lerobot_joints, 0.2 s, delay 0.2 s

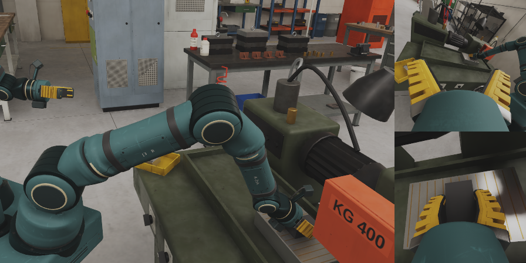R joints 66 38 15 101 9 -22 147, 451 -685 83, 53 -53 -66, -71 -71 0, 48. L joints -2 6 -18 145 89 67 42, 405 100 356, 43 -90 -7, -85 -43 31, 87. Torso joints 119. Camera -409 -683 732, 84 34 -42, 39 -92 5
{"right_j1.pos": 65.9, "right_j2.pos": 38.0, "right_j3.pos": 14.7, "right_j4.pos": 100.8, "right_j5.pos": 9.3, "right_j6.pos": -22.4, "right_j7.pos": 147.3, "right_grip.pos": 55, "left_j1.pos": -2.0, "left_j2.pos": 5.7, "left_j3.pos": -17.8, "left_j4.pos": 144.8, "left_j5.pos": 89.5, "left_j6.pos": 66.7, "left_j7.pos": 41.6, "left_grip.pos": 100, "t1.pos": 119.2}

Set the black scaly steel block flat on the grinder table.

{"right_j1.pos": 66.0, "right_j2.pos": 38.0, "right_j3.pos": 14.7, "right_j4.pos": 101.0, "right_j5.pos": 9.3, "right_j6.pos": -22.6, "right_j7.pos": 147.3, "right_grip.pos": 82, "left_j1.pos": -2.0, "left_j2.pos": 5.7, "left_j3.pos": -17.8, "left_j4.pos": 144.7, "left_j5.pos": 89.5, "left_j6.pos": 66.7, "left_j7.pos": 41.6, "left_grip.pos": 100, "t1.pos": 119.2}
